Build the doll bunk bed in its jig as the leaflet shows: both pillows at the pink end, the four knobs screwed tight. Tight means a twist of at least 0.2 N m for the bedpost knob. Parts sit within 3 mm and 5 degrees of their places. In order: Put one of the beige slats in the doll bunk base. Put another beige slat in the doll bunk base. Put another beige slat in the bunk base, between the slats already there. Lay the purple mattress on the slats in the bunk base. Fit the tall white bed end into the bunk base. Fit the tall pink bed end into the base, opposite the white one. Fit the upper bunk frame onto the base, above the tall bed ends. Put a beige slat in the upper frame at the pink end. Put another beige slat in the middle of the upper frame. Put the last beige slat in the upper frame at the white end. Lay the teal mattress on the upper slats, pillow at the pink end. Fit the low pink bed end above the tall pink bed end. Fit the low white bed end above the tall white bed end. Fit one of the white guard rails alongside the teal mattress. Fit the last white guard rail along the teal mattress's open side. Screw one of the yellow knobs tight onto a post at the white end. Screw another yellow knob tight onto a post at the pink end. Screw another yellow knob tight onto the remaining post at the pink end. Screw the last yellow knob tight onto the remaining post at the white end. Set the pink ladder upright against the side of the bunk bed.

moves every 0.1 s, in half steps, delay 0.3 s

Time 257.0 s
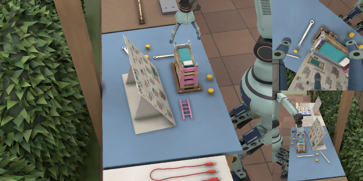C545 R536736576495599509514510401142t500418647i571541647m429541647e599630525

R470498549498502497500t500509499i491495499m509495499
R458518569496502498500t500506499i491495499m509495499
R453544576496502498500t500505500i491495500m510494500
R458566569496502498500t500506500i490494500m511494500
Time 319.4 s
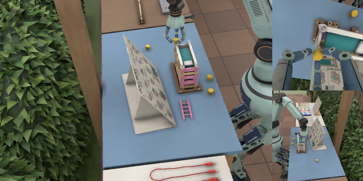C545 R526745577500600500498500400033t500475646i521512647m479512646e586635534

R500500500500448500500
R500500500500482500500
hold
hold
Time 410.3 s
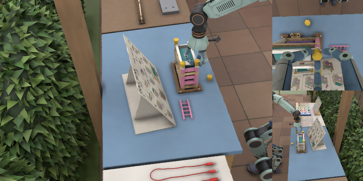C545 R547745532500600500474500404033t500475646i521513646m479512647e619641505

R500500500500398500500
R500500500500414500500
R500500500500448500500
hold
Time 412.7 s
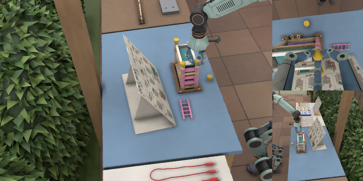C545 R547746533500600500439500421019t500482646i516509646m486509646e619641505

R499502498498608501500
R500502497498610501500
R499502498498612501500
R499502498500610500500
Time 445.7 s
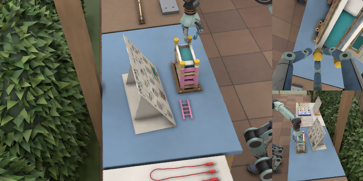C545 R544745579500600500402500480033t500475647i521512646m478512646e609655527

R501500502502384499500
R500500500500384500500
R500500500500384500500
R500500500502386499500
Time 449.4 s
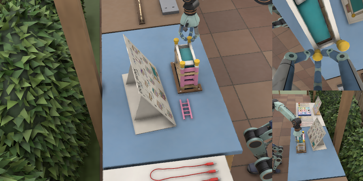C545 R544745579500600500457500590021t500481646i516509646m485510646e609655527

R502502499500616500500i487494494m510490494
R502502499500618500500
R500502500500616500500
R500502500501618502500
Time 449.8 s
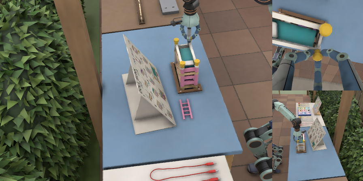C545 R545745579500600500541500591021t500481646i516509646m485510646e609655527

R502502499501616502500
R502502499500618500500
R500502500498606501500t500511495m511491494
R500502500500588500500
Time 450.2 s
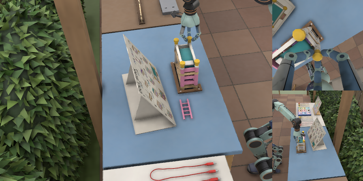C545 R545746579500600500596500527021t500481646i515509646m484509646e609655527

R500502500500552500500
hold
hold
hold
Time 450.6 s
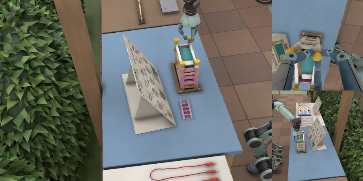C545 R545746579500600500592500461021t500481646i515509646m484509646e609655527

R500502500500494500500t500506498i494497497m506495497
R500502500500484500500t500499500i499500500m501500500
R500500500500464500500t500498500i502501500m498501500
R500500500500442500500t500496500i504502500m497502500
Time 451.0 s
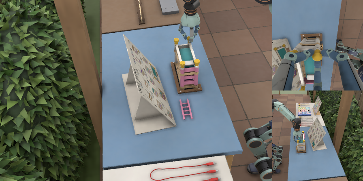C545 R545746579500600500589500454021t500481646i515509646m484509646e609655527

R500500500502414499500
R500498500502394499500
R500498500500388500500i502501500m498501500
R498498501500386500500i502500500m498501500
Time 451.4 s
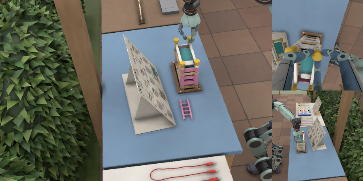C545 R545746579500600500597500477026t500478646i517511646m482510646e609655527

R498498501500384500500t500499500
R500498500500386500500
R500500500502384499500
R500500500502386499500
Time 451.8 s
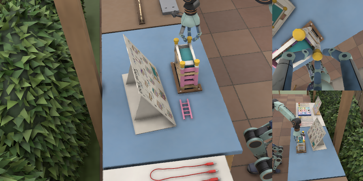C545 R545745579500600500583500556031t500476646i520512646m480511646e609655527

R499500498500384500500
R500500500500386500500
R500500500502388499500
R500500500500386497500
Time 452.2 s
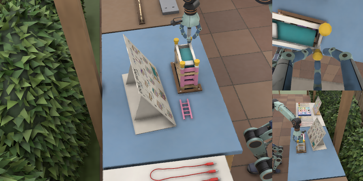C545 R544745579500600500500500600032t500475646i521512646m479512646e609655527

R499500498499386498500
R498500501500386500500
R500500500500386500500
R500500500502384499500
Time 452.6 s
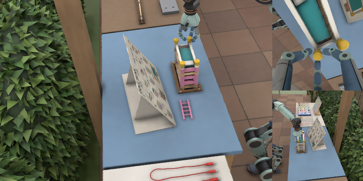C545 R544745578500600500425500566032t500475646i521512646m479512646e609655527

R500500500502386499500
R500500500500386500500
R502500499500384500500
R500500500502384499500
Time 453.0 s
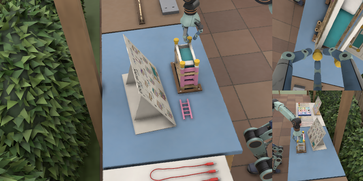C545 R544745579500600500401500487032t500475646i521512646m479512646e609655527

R500500500502386499500
R500500500500386500500
R500500500500384500500
R500500500502388499500
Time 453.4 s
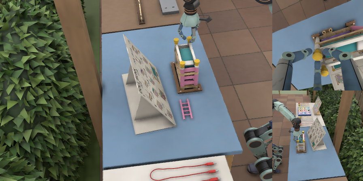C545 R544745579500600500437500422032t500475646i521512646m479512646e609655527

R500500500502396499500
R500500500500416500500
R500500500500450500500
hold
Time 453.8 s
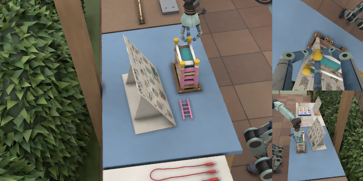C545 R544745579500600500527500404032t500475646i521512646m479512646e609655527

hold
hold
R500500500500502500500t500505500i497498500m504498500
R500500500500504500500
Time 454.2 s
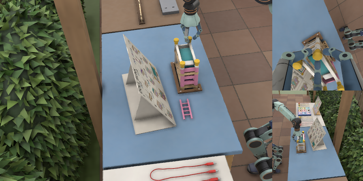C545 R544745579500600500555500417032t500475646i521512646m479512646e609655527

R500500500500504500500i497498500
R500500500500506500500t500505500i496498500m504498500
R502500499500508500500t500499500m504498500
R502500499500512500500t500499500i501500500
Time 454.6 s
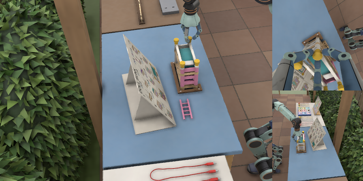C545 R544745579500600500553500415025t500479647i518510646m482510646e609655527

R500502500500528500500t500509496i490495495m510494495
R500502500500550500500t500519491i481489488m519489488
R500500500500578500500t500519491i480489488
R500500500498598501500m518488488
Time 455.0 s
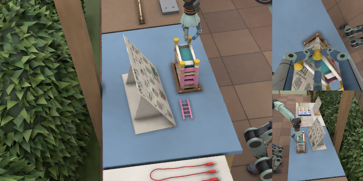C545 R545745578500600500546500411024t500478647i517510647m484509647e609655526

R500500500498608501500t500519490i479487487m520486486
R500500500500612500500t500521489i477486485m522485484
R500500500500612500500t500523487i475484482m525484481
R502500499498612501500i475484483
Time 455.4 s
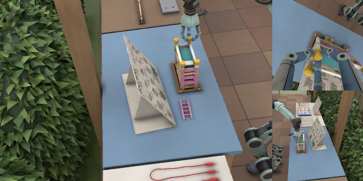C545 R544745578500600500477500403020t500481646i515509645m486509646e609655527

R502500499498612501500m524484482
R502500499500614500500m524483482
R500502500500612500500
R500502500498610501500
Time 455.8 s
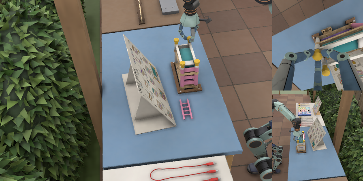C545 R544745579500600500418500443020t500481646i515509645m486509646e609655527

R502502499498612501500
R502502499498610501500
R499502498500610500500
R499502498500614500500
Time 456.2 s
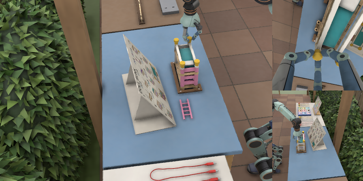C545 R544746579500600500406500533020t500482646i515509645m486509646e609655527

R500502500500612500500
R500502500498610501500
R500504500500602503500
R500504500501582502500t500523488m522480482
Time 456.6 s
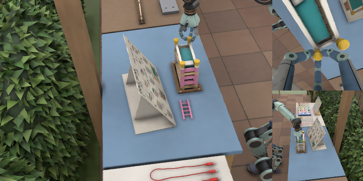C545 R545746579500600500460500592020t500481646i516509645m486510646e609655527

R499502498500550500500
Ri472489483m519477483
hold
Ri471491483m518475483
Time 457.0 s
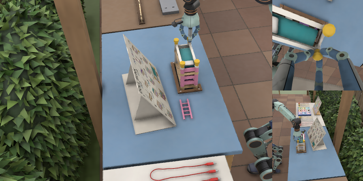C545 R545746579500600500518500598019t500482646i518505645m489512645e609655527

R499502498500502500500
R499502498500516500500t501522488i471491483m517474482
R500504500500528500500
R500504500500534500500t501522488i470492483m517473482
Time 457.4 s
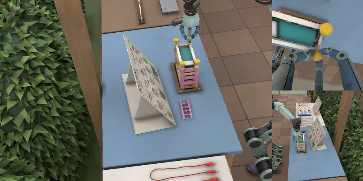C545 R545746579500600500520500598019t500482646i518505645m489512645e609655527

R499504498500534500500
R499504498500520500500
R500504500500508500500t501522488i470493483m516472482
hold
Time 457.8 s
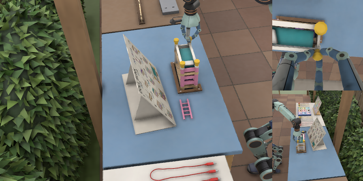C545 R545746579500600500539500592019t500482646i517505645m489512645e609655527

Rt501522488i470494483m516471481
R499504498500502500500
R499504498500514500500t501522488i470495483m516470481
R500504500500524500500t501522488
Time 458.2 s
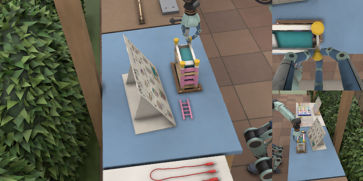C545 R545746579499600500544500590019t500482646i517505645m488512645e609655527

R500504500500520500500t501522488i469496483
Rt501523488m515469481
Rt502523488
Rt502523488i469497484
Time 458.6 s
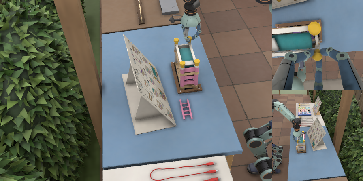C545 R545746579499600500554500584019t500482646i517506645m488511645e609655527

R499504498499500498500t501518492i477494488m514476486
R499502498499492498500t500506498i492499497m506493497
R499502498500482500500t500499500i501500500m499500500
R499500498500482500500t500497500i503502500m498501500
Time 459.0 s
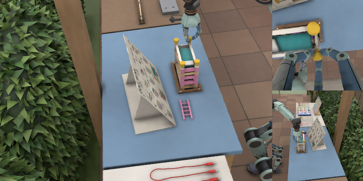C545 R545746579500600500554500584019t500481646i517506645m488511645e609655527

R500496500500484500500t500495500i504502500m496502500
R500486500t500492500i506505500m491502500
R500472500t500494500i505505501m489502500
R500462500i503505501m493501501
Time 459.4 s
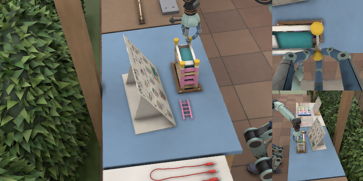C545 R544745579500600500544500590026t500478646i520508645m485513646e609655527

R501456502m497500501
R501460502
R500472500
hold
